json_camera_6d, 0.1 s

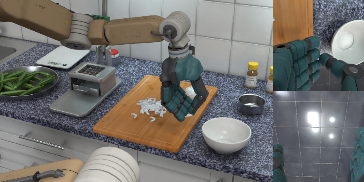R -34 350 657, 1 89 46, 42 -42 80, 156, tips 0 -96 181, 43 93 184, 14 93 184, -14 93 184, -43 93 184. L 157 49 1380, 18 87 46, 90 4 -43, 0, tips 0 15 180, 43 -8 183, 14 -8 183, -14 -8 183, -43 -8 183. Camera 1719, -2 -89 -46
{"right": {"position": [-0.034, 0.350, 0.657], "rotation": [-0.906, -0.183, 0.381, 0.423, -0.419, 0.804], "gripper": 0.156, "thumb": [0.000, -0.096, 0.181], "index": [0.043, 0.093, 0.184], "middle": [0.014, 0.093, 0.184], "ring": [-0.014, 0.093, 0.184], "little": [-0.043, 0.093, 0.184]}, "left": {"position": [0.157, 0.049, 1.380], "rotation": [0.391, -0.495, 0.776, 0.902, 0.037, -0.431], "gripper": 0.000, "thumb": [0.000, 0.015, 0.180], "index": [0.043, -0.008, 0.183], "middle": [0.014, -0.008, 0.183], "ring": [-0.014, -0.008, 0.183], "little": [-0.043, -0.008, 0.183]}}

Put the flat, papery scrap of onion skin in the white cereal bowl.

{"right": {"position": [-0.034, 0.350, 0.657], "rotation": [-0.906, -0.183, 0.381, 0.423, -0.421, 0.803], "gripper": 0.156, "thumb": [0.000, -0.096, 0.181], "index": [0.043, 0.093, 0.184], "middle": [0.014, 0.093, 0.184], "ring": [-0.014, 0.093, 0.184], "little": [-0.043, 0.093, 0.184]}, "left": {"position": [0.195, 0.054, 1.368], "rotation": [0.387, -0.513, 0.766, 0.892, -0.003, -0.452], "gripper": 0.000, "thumb": [0.000, 0.012, 0.179], "index": [0.043, -0.007, 0.184], "middle": [0.014, -0.007, 0.184], "ring": [-0.014, -0.007, 0.184], "little": [-0.043, -0.007, 0.184]}}
